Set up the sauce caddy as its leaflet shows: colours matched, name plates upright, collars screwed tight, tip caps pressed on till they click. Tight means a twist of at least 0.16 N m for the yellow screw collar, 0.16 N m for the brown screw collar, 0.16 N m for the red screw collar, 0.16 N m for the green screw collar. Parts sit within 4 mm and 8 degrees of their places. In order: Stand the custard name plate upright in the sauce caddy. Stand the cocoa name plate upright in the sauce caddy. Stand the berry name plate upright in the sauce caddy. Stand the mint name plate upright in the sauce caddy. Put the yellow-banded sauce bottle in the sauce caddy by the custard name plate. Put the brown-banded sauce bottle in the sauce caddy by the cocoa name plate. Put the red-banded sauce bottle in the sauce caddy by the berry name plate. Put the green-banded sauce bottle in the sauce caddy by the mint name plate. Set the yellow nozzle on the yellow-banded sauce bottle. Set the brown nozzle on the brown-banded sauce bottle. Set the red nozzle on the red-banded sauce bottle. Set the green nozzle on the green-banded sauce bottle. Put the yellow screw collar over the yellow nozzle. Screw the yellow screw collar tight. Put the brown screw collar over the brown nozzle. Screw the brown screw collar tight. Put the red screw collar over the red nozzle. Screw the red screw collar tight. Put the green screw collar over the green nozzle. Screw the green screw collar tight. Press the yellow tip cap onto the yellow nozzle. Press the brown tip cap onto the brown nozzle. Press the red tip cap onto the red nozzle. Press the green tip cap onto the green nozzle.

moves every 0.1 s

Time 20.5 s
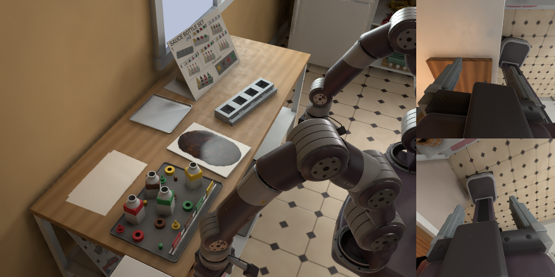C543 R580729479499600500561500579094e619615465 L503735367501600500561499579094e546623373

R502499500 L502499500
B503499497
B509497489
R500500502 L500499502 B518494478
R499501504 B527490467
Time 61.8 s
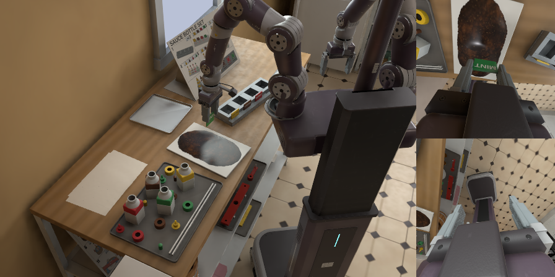C543 R629729591500600501599500511094e645615554 L505754553500600498556502583051e526631538

L525504559502503499500
L528505558502502500500
L531505555502502499500
L534506554502503499500
L536506554502503499500
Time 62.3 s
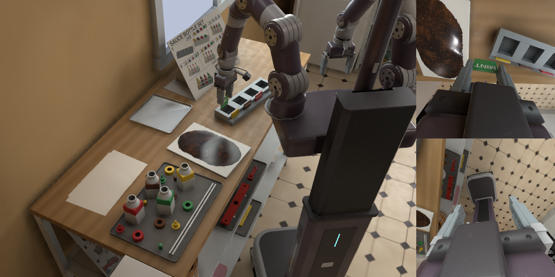C543 R629729591500600501599500511094e645615554 L521757584499600499560502580051e536635557

L538506551501503499500
L540506550501503499500
L542507548
L544507548501502499500
L545508545501503499500
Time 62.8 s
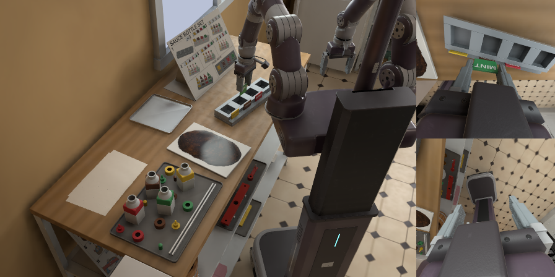C543 R629729591500600501599500511094e645615554 L543761611499600498563502577051e550643573

L547508544501503499500
L548508542501502499500
L549510540501502500500
L549512537501503500500
L546515533
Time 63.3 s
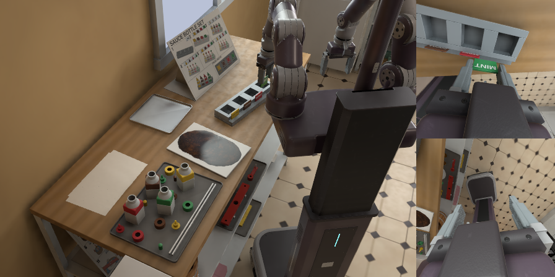C543 R629729591500600501599500511094e645615554 L569767632498600498567502574051e566657584

L532518522501501499500
L516519510501501499500
L505512503
hold
L500500498
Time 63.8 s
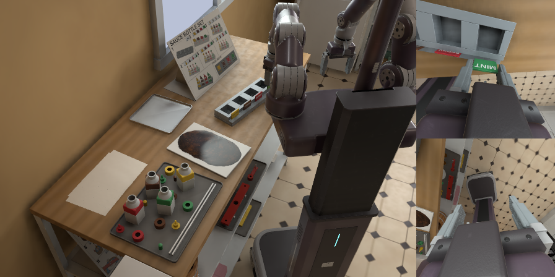C543 R629729591500600501599500511094e645615554 L575773637499600499567501574051e571666588

hold
hold
hold
hold
L500499498
hold
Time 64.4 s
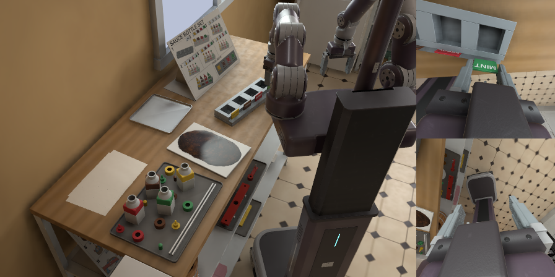C543 R629729591500600501599500511094e645615554 L576773637499600499567501574051e571666588

hold
hold
L499505500
L498510501
L498510501
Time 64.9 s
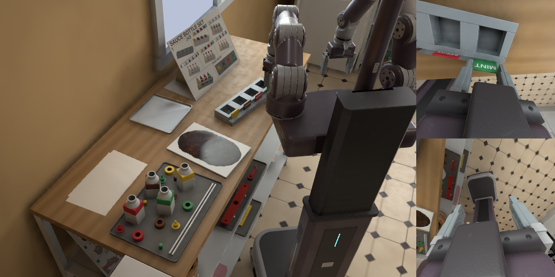C543 R629729591500600501599500511094e645615554 L575776637499600499567502574051e571668589

L499509500
L500509499
L500508499
L500509499
L500512499
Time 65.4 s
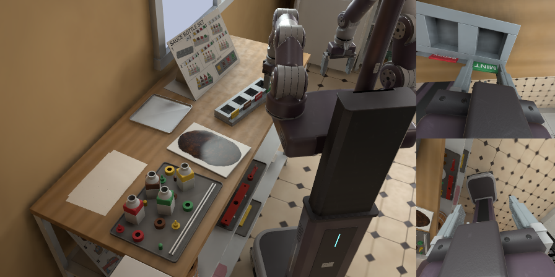C543 R629728591500600501599500511094e645615554 L575779637498600498567503574051e571672590

hold
L499511499
hold
hold
L499498498501500499500
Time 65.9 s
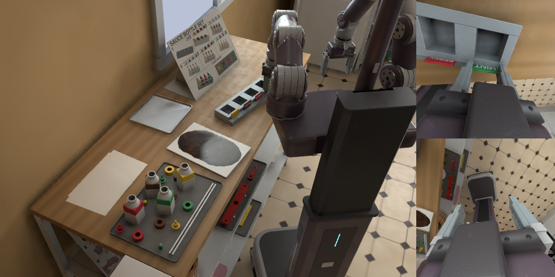C543 R629729592500600501599500511094e645615554 L575782637500600499567501574051e571674590

L500484497
L502479496
L502480497
L501488498
hold
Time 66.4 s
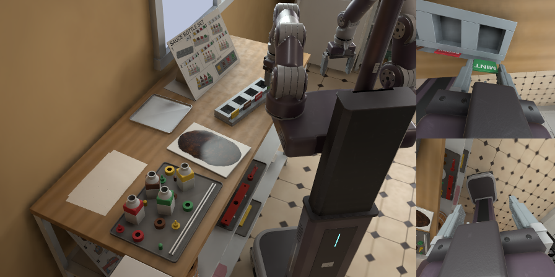C543 R629729591500600501599500511094e645615554 L576774637499600499567501574051e571666588

hold
hold
hold
L499504500501499500500
L499509501
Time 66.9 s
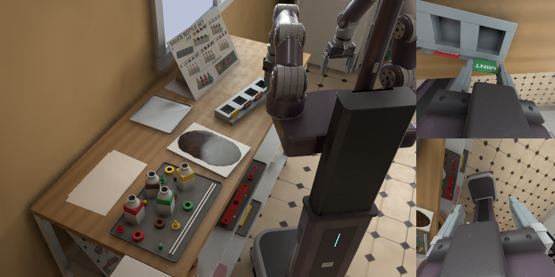C543 R629729591500600501599500511094e645615554 L575775637499600500567501574051e571667588

L499511501
L499511501
L499509500
L499507499
L499507500
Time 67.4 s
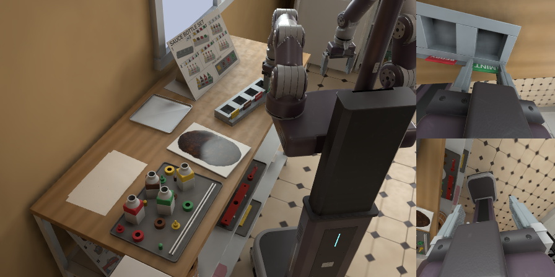C543 R629729591500600501599500511094e645615554 L575781637500600500567501574051e571672590

L500507500
L500504500
hold
hold
L499503500500500500513
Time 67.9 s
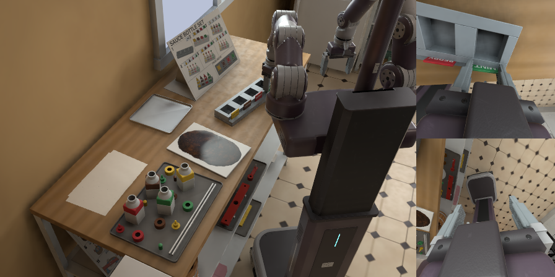C543 R629729591500600501599500511094e645615554 L575782637500600500567501574051e571674590

hold
L499503498
hold
L499501498
L499494497
L496485494
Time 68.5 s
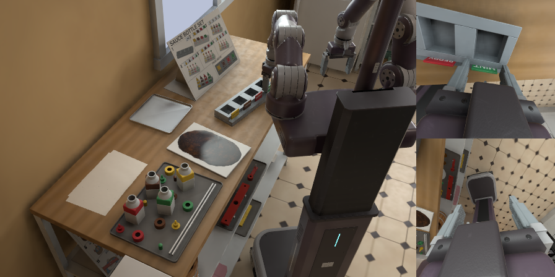C543 R629729591500600501599500511094e645615554 L575781638500600499567501574064e571673590

L485478484501501500500
L472478470500502500504
L464481461500503500500
L461486457500503500500
L460489454499503500500
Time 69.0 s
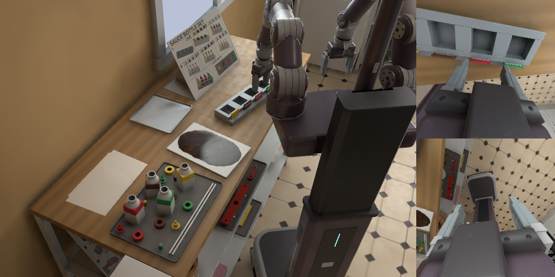C543 R629729591500600501599500511094e645615554 L559771622500600501570499572068e561655582

L461490454499503500500
L462491453499503501500
L462491452499502501500
L463492451499502501500
L463493451499503501500
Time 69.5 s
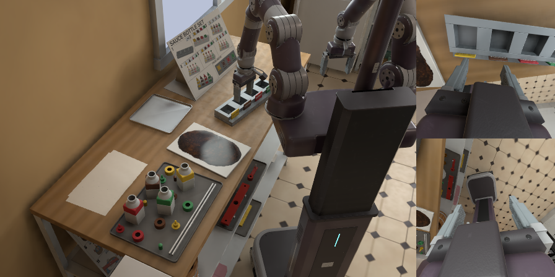C543 R629729591500600501599500511094e645615554 L538766597500600501573499568068e546644570

L464494451498503501500
L466494450498503501500
L466494449499503501500
L467494448499503501500
L468494447498503501500
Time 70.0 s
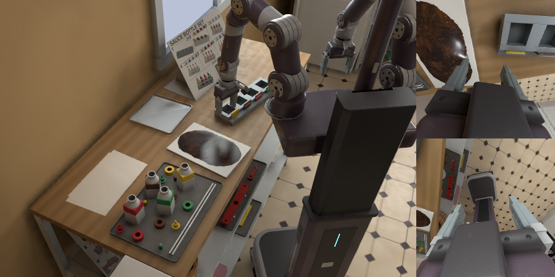C543 R629729591500600501599500511094e645615554 L518763571500600501577499563068e531638554

L469494447498503500500
L470494447498503500500
L471494446498503501500
L472494445
L473494445499502501500
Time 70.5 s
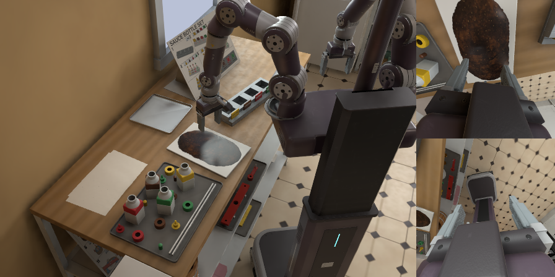C543 R629729591500600501599500511094e645615554 L501760542501600500581499559068e519635534

L475494444499503500500
L476494444498503500500
L476494443498503500500
L477495443498503500500
L478496444498503501500
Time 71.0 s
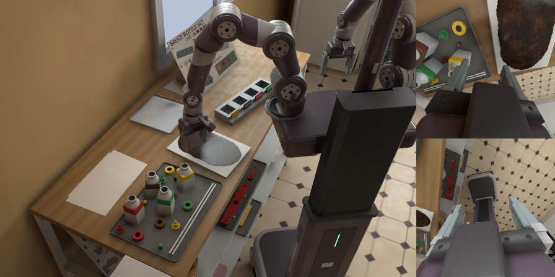C543 R629729591500600501599500511094e645615554 L487758512502600501584498554068e513635513

L480497447498503501500
L486500460
L492503476
L497503489
hold
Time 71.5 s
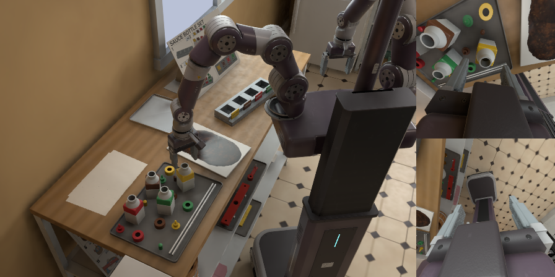C543 R629728591500600501599500511094e645615554 L480758495501600500585499552068e510638502

hold
hold
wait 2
L501499500
hold
hold
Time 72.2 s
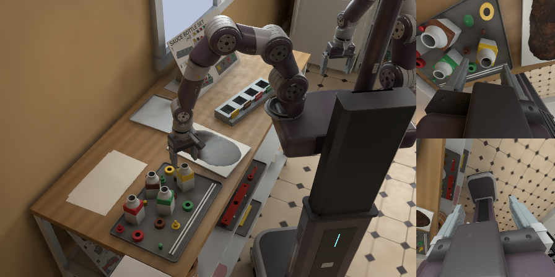C543 R629729591500600501599500511094e645615554 L480758495501600499585500552068e510638502

L501509501501501500500
L501520501501502500500
L501529500
L500533500
L500530500
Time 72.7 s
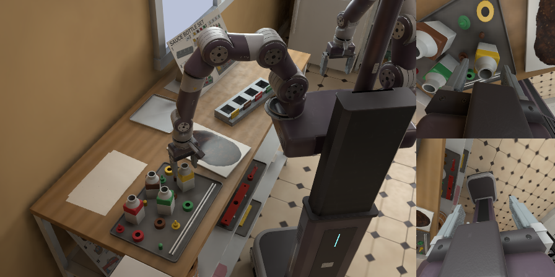C543 R629728591500600501599500511094e645615554 L480771495501600500586499551068e504648501

L501524500
L502513500
L501504500500500501460
L501499500500500501460
L501499500500500500460
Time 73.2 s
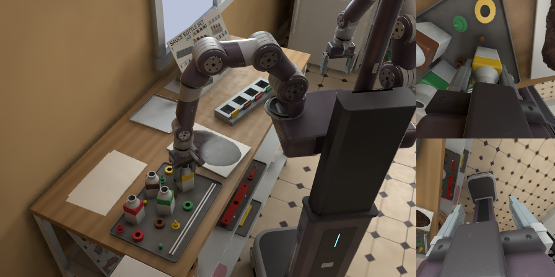C543 R629729591500600501599500511094e645615554 L480778495501600500586499551053e501654500

L500499500500500500490
L500497500500500500490
L502489501500500500490
L504479506500499500500
L510473522500498500500
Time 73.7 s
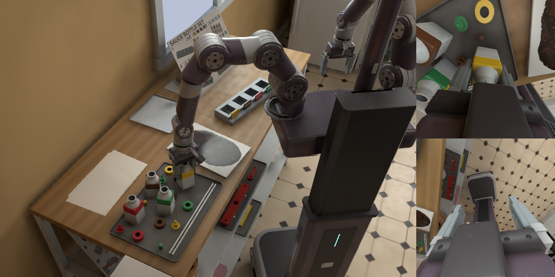C543 R629728591500600501599500511094e645615554 L480773496501600500586499551053e503649501

L517471539500497500500
L522477551500496500500
L524485557500495499500
L525491559501495499500
L525494559502496500500
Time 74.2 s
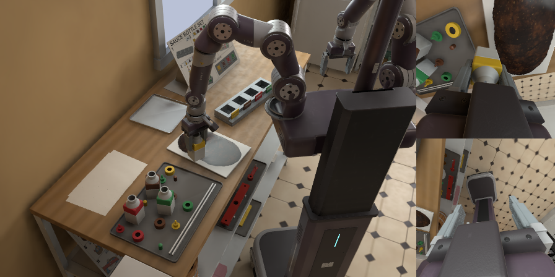C543 R629729591500600501599500511094e645615554 L492762523500600498581501558053e512638521

L525496558502496500500
L526497559501495499500
L527498560501495499500
L526498560502496500500
L526498559502496500500
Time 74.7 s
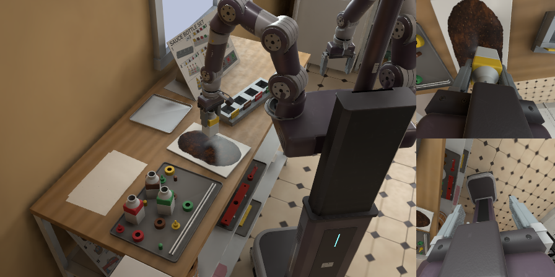C543 R629729591500600501599500511094e645615554 L505761555499600498576502565053e523637544

L526499559502495499500
L526500559502495499500
L526499559502495499500
L526500558502496499500
L524502554502496499500
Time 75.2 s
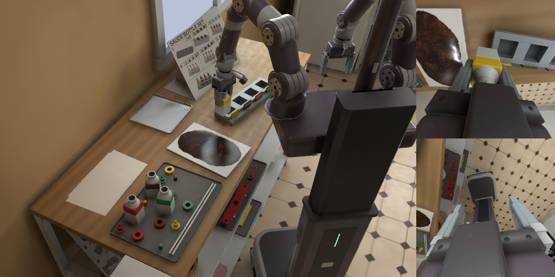C543 R629729591500600501599500511094e645615554 L519761587499600499570502572053e535640562

L517508537502497499500
L509512518
L504508506
L501502501
hold
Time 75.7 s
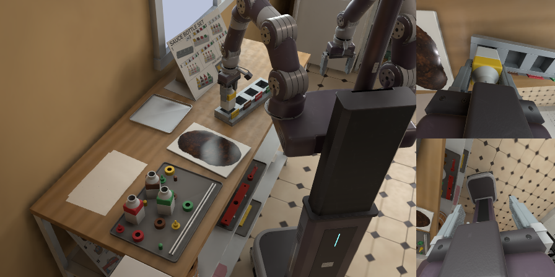C543 R629729591500600501599500511094e645615554 L524765597500600500568500573053e538645569

hold
L501503499
L501507499499500500500
L501508499
L501506500
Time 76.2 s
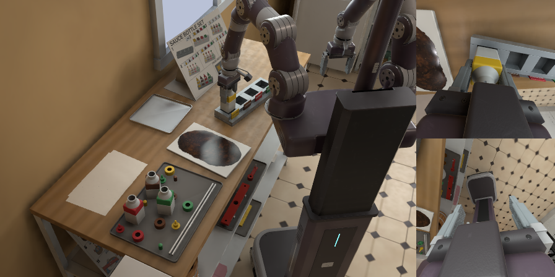C543 R629729591500600501599500511094e645615554 L524768597500600499568501573053e537647570

L501508499
L501511499
L500513499
L500512499
L501509499501500500500
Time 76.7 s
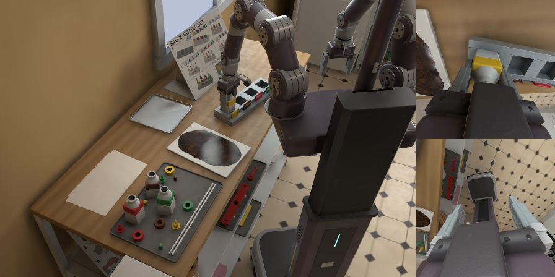C543 R629729591500600501599500511094e645615554 L524774597500600499568501573053e536653573

L501506500
hold
hold
hold
L500501499500500500515
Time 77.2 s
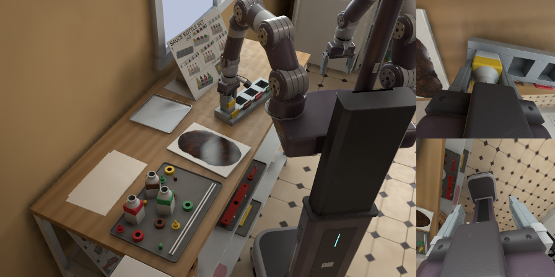C543 R629729591500600501599500511094e645615554 L524776597500600499568500574053e536654573

hold
hold
hold
L501497499
L501490499
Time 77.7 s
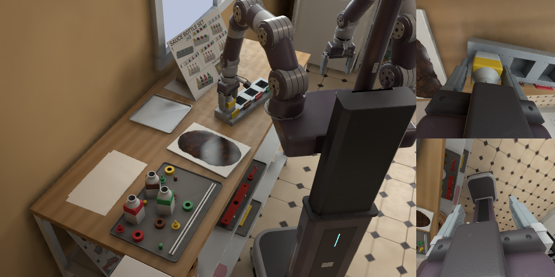C543 R629729591500600501599500511094e645615554 L524776597501600499568500574068e535654573

L501481499
L500471497500499500500
L498465492500497500500
L489461480500495500500
L480462466499492500500
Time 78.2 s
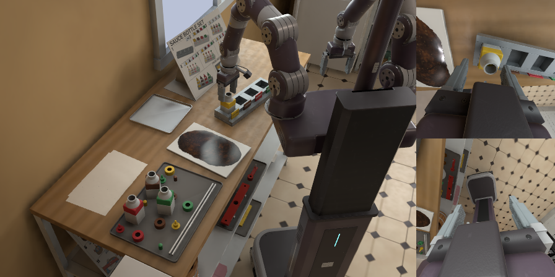C543 R629729591500600501599500511094e645615554 L521760593500600500565500576068e537641564

L474470457499491500500
L471479452499490500500
L469486449499490500500
L469490448499490501500
L469494447499490501500
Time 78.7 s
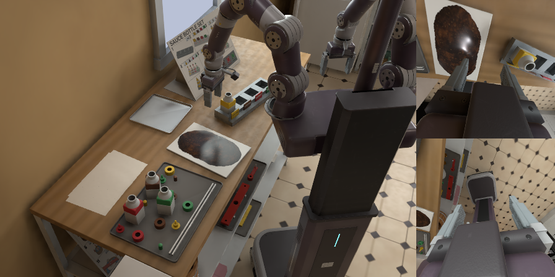C543 R629729591500600501599500511094e645615554 L505749568500600501550499587068e530630546

L469496446499490500500
L469498446499490500500
L469499447498489501500
L469500447498489501500
L468501446499490501500
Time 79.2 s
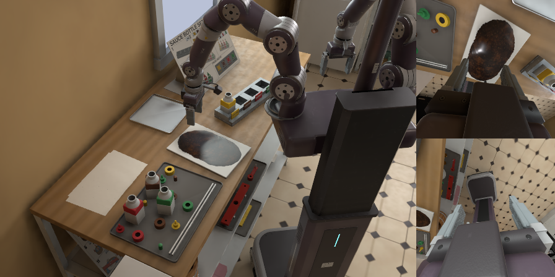C543 R629729591500600501599500511094e645615554 L487749540501600501532499595068e519630529

L469502447499490500500
L469502446498489500500
L469503447499490501500
L468504447499490501500
L468504447499490501500
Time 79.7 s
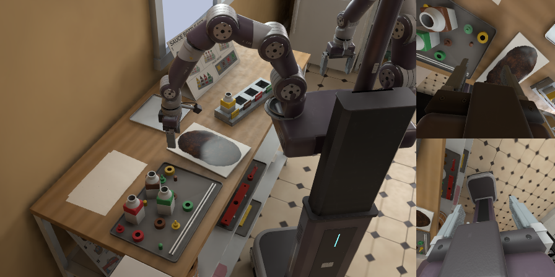C543 R629729591500600501599500511094e645615554 L468750512501600502513498599068e509636513

L469505447499490501500
L470508448499490501500
L472511452499490501500
L480513466499493501500
L489514480499496500500
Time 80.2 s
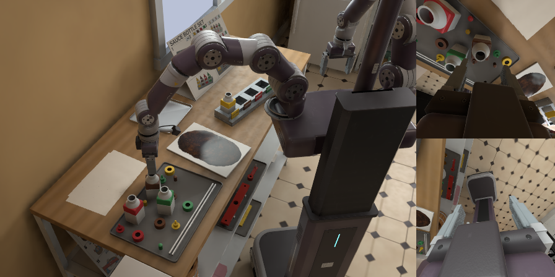C543 R629728591500600501599500511094e645615554 L452756488501600502496498600068e500649498

L496508492499498501500
L500502498499499501500
hold
hold
L501510500
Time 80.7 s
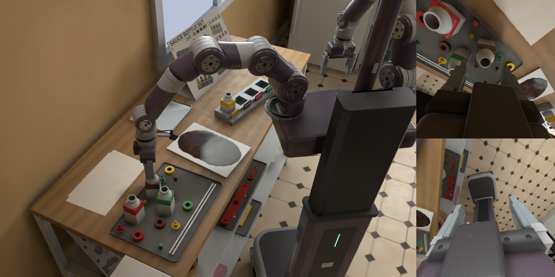C543 R629729591500600501599500511094e645615554 L451758486501600501494499600068e499651497

L502522499500499500500
L501530499
L501533500
L501530501499500501500
L501524501
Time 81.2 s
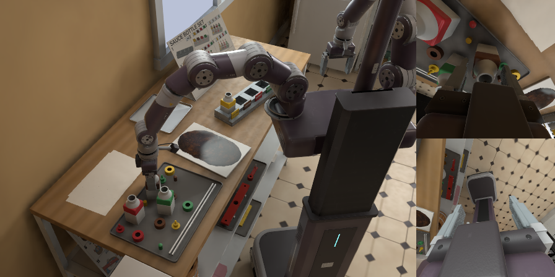C543 R629728591500600501599500511094e645615554 L452774485501600501494499600068e495663496

L500513500
L501504500500500501460
L501499500500500500460
L501499500500500500460
L501499500500500500490
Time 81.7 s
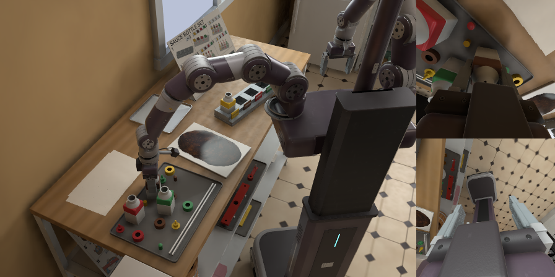C543 R629729591500600501599500511094e645615554 L451778486501600500494500600053e494666496

L501497500500500500490
L501489501500500501490
L503479503500499501500
L511467514500497500500
L519460527500495499500
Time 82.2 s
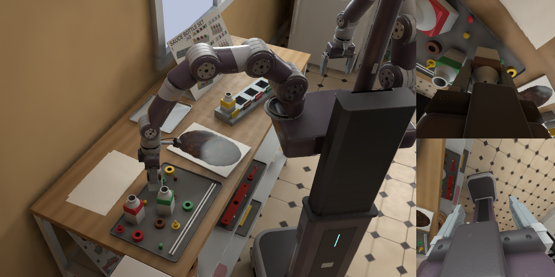C543 R629728591500600501599500511094e645615554 L454767490499600500490500600053e497657498

L526462537501493499500
L530467544501493499500
L531473547501493499500
L532477549501492499500
L533479549501492499500
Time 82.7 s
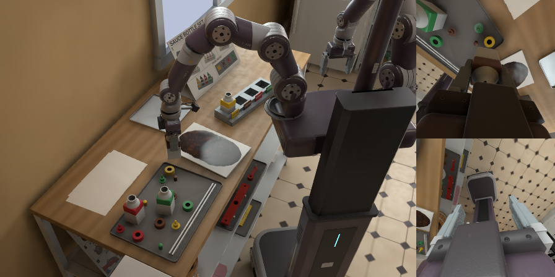C543 R629729591500600501599500511094e645615554 L471751514499600500476500597053e509637513

L533480549501492499500
L534482550501492499500
L535483551501493499500
L535484551501493499500
L534485550502492499500
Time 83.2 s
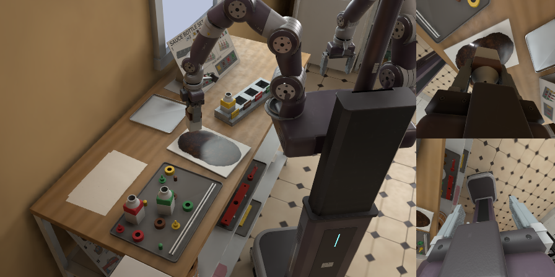C543 R629729591500600501599500511094e645615554 L489742541499600499462501592053e524626527

L534486550502492499500
L535486551502492499500
L535487551502492499500
L535489551502492499500
L535491552502492499500
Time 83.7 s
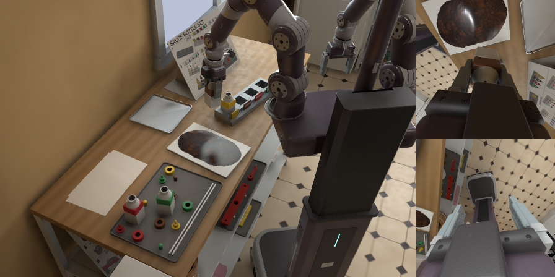C543 R629729591500600501599500511094e645615554 L508736569499600500448499585053e537622539

L535494552501492499500
L535498551501492499500
L535501552502492499500
L535507551502492499500
L534514549501492499500
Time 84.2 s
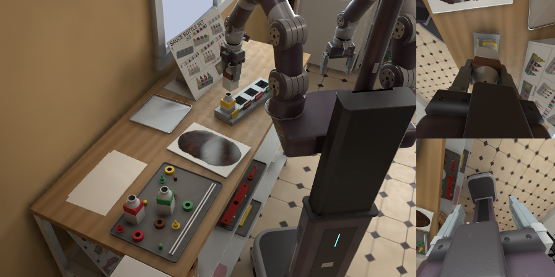C543 R629729591500600501599500511094e645615554 L527737596499600499435500576053e546625553

L531524546501492499500
L527535540502493499500
L520546529502494500500
L513551518502495500500
L507542509
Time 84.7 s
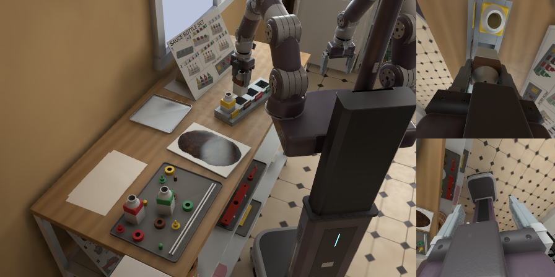C543 R629729592500600501599500511094e645615554 L538760613499600499427500568053e549643573

L503528502502499500500
L501514499501499500500
hold
hold
hold
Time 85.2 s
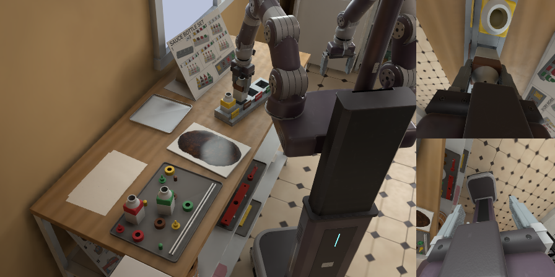C543 R629729591500600501599500511094e645615554 L538765613499600500426499567053e548649576

L500504499
L500507499
L500507499
L500506499500500500500
L500509499
